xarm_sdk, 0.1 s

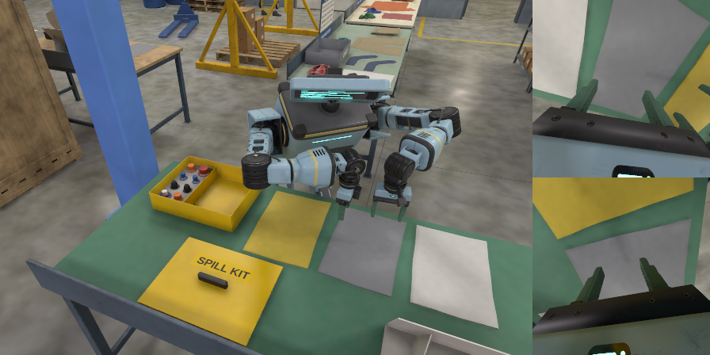R 436 -66 156, -1 0 -100, -74 67 0, 63. L 518 54 170, 0 0 -100, -54 -84 0, 79. Base. Camera 1257 -598 996, -77 23 -59, 29 96 -1
right.set_servo_cartesian([436.1, -65.9, 155.6, 179.8, -0.4, -132.5])
right.set_gripper_position(488)
left.set_servo_cartesian([518.1, 53.8, 170.1, 179.9, 0.2, -32.7])
left.set_gripper_position(610)
base.move(0.0, 0.0, 0.0)

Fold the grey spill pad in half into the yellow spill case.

right.set_servo_cartesian([437.2, -60.0, 142.1, 179.8, -0.3, -132.5])
left.set_servo_cartesian([522.4, 56.9, 162.3, 179.9, 0.1, -23.6])
left.set_gripper_position(606)
base.move(-0.2, -0.1, 0.0)
